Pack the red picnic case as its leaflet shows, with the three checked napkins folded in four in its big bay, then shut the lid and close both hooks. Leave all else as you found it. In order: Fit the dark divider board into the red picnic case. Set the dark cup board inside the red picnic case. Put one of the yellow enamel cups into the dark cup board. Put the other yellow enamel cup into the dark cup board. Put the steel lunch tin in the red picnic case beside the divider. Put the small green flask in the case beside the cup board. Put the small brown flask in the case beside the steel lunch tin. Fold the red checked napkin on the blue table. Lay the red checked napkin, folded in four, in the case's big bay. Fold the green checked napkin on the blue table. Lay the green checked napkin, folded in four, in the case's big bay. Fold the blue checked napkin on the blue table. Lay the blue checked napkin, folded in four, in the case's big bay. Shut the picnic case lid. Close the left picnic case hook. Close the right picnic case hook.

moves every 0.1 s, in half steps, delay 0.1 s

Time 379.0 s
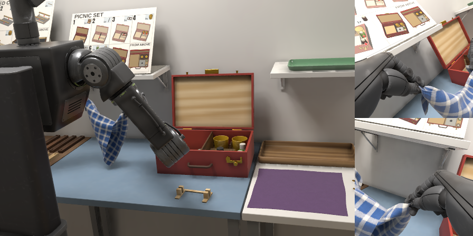C517 R439606629459578546526461588000t510544603i519541605m504530601r491536547l482535543e487609527 L397594645552585501438539433000t512464605i522461604m505463605r491464547l482465543e300595594

R493398512515494465500 L473542501498508501500
R485398513516492468500 L471542502499508502500
R479400512517490472500 L473540501499508502500
R477408513518490474500 L475538501499508502500
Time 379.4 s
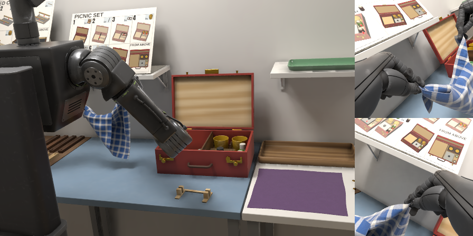C517 R438590632471581552515450586000t510544603i519541605m504530601r491536547l482535543e489606539 L393601645552586498434538435000t512464605i522461604m505463605r491464547l482465543e295593591

R476418511515492479500 L478534502498508501500
R481436507512494484500 L484526501
R487454504509496489500 L487518499500504500500
R492472500
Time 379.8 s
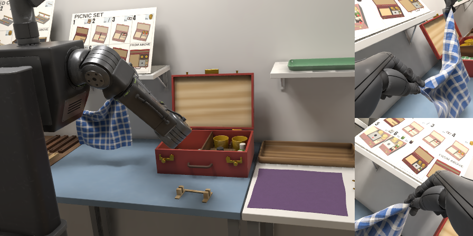C517 R435580634477579556507444582000t510544603i519541605m504530601r491536547l482535543e489603548 L390605645551586496432538437000t512464605i522461604m505463605r491464547l482465543e293591589

hold
hold
L501500498
hold
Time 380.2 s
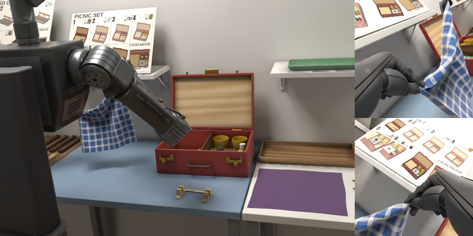C517 R435578634478579557506442582000t510544603i519541605m504530601r491536547l482535543e488602549 L390606645551586496432538437000t512464605i522461604m505463605r491464547l482465543e293591589

hold
hold
hold
hold
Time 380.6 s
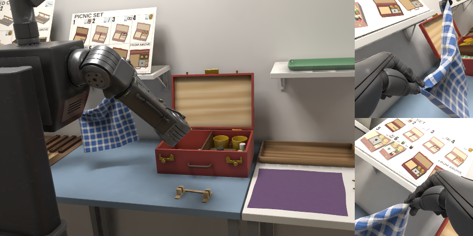C517 R435578634478579557506442582000t510544603i519541605m504530601r491536547l482535543e488602549 L390606645551586496432538437000t512464605i522461604m505463605r491464547l482465543e293591589

hold
L501498496
hold
hold
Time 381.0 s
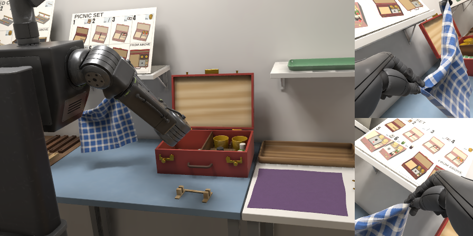C517 R435578634478579557506442582000t510544603i519541605m504530601r491536547l482535543e488602549 L390606645551586496432538437000t512464605i522461604m505463605r491464547l482465543e293591589

hold
hold
hold
hold
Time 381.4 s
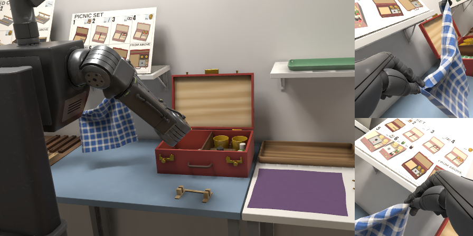C517 R435578634478579557506442582000t510544603i519541605m504530601r491536547l482535543e488602549 L390606645551586496432538437000t512464605i522461604m505463605r491464547l482465543e293591589

hold
hold
hold
hold
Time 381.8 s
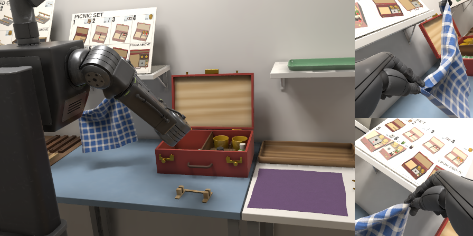C517 R435578634478579557506442582000t510544603i519541605m504530601r491536547l482535543e488602549 L390606645551586496432538437000t512464605i522461604m505463605r491464547l482465543e293591589

hold
hold
hold
hold
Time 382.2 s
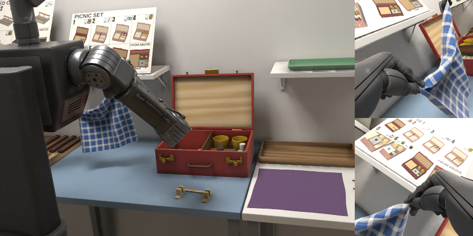C517 R435578634478579557506442582000t510544603i519541605m504530601r491536547l482535543e488602549 L390606645551586496432538437000t512464605i522461604m505463605r491464547l482465543e293591589

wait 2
L501500498t503477490i495509496m499508495
Lt502488495i497502499m500499498r500500501l500500501
Lt501508500i500488502m501484501r500501503l501501504
Lt501521499i499476501m501475501r500502507l501503505
Lt501524500i500476501m501480501r500501504l501502505
Lt500517499i499482498m500487500
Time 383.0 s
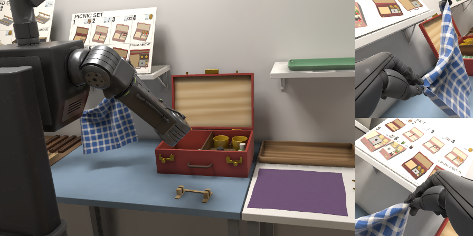C517 R435578634478579557506442582000t510544603i519541605m504530601r491536547l482535543e488602549 L390606645551586496432538437017t513475605i521447607m506445605r491466552l482467547e293591589

Lt500507500i499493499r500500502l500500502
Lt500501500i499499499
hold
Lr500500501
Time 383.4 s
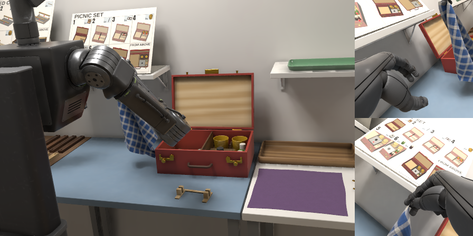C517 R435578634478579557506442582000t510544603i519541605m504530601r491536547l482535543e488602549 L390606645551586496432538437038t513486605i520436605m506436605r491466554l482468550e293591589

Lr500500501
hold
hold
hold
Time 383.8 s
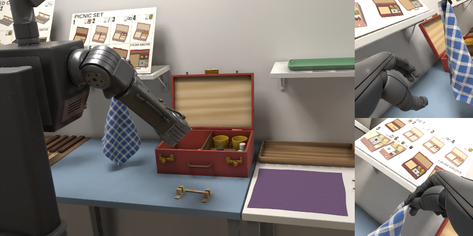C517 R435578634478579557506442582000t510544603i519541605m504530601r491536547l482535543e488602549 L390606645551586496432538437037t513486605i520436605m506436605r491466555l482468550e293591589

hold
L495502497498500501500
L490508494496500499500
L479520491491498498500
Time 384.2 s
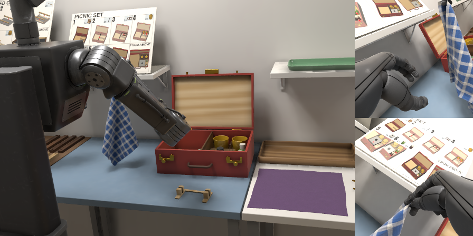C517 R435578634478579557506442582000t510544603i519541605m504530601r491536547l482535543e488602549 L390606645551586495432537437037t513486605i520436605m506436605r491466555l482468550e292591589

L474534489484498496500
L473550487477496494500
L477562486470494490500
L485570485466490489500
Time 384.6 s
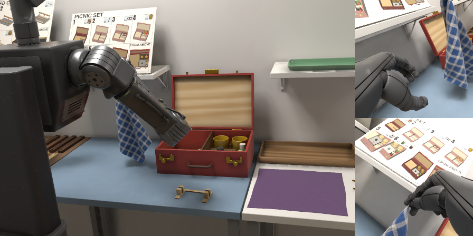C517 R435578634478579557506442582000t510544603i519541605m504530601r491536547l482535543e488602549 L386612644553584489433533433037t513486605i520436605m506436605r491466555l482468550e290591586

L494574485463488488500
L499576484463488488500
L506574484463486486500
L510570483465484485500
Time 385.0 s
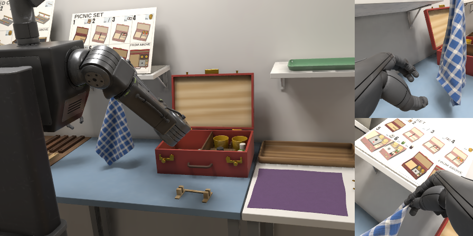C517 R435578634478579557506442582000t510544603i519541605m504530601r491536547l482535543e488602549 L385624641561575475440523423037t513486605i520436605m506436605r491466555l482468550e292595582

L514564484467482485500
L516558483469482486500
L515550485474482489500
L511538488479486491500
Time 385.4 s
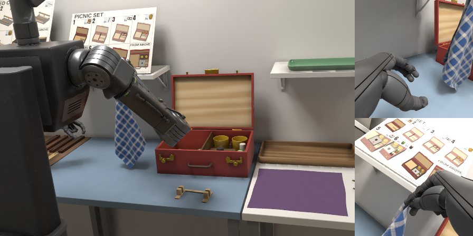C517 R435578634478579557506442582000t510544603i519541605m504530601r491536547l482535543e488602549 L387633639568566469448514416037t513486605i520436605m506436605r491466555l482468550e296600578

L508526492486490494500
L505514496
L503506497
hold
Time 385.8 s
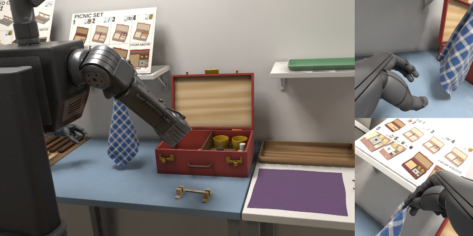C517 R435578634478579557506442582000t510544603i519541605m504530601r491536547l482535543e488602549 L389637638572561468453509412037t513486605i520436605m506436605r491466555l482468550e297602577

hold
hold
hold
hold
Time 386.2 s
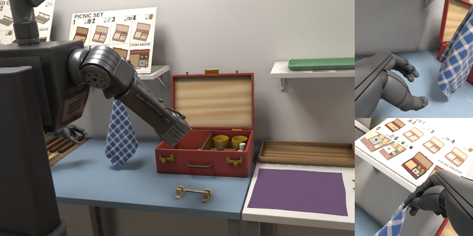C517 R435578634478579557506442582000t510544603i519541605m504530601r491536547l482535543e488602549 L389637638572561468454509412037t513486605i520436605m506436605r491466555l482468550e297602577

hold
hold
hold
hold
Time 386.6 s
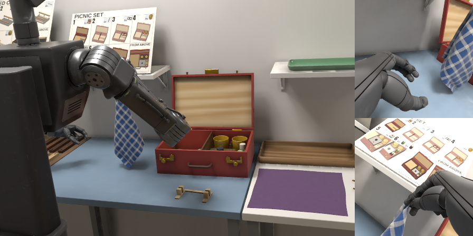C517 R435578634478579557506442582000t510544603i519541605m504530601r491536547l482535543e488602549 L389637638572561468454509412037t513486605i520436605m506436605r491466555l482468550e297602577

hold
hold
hold
hold
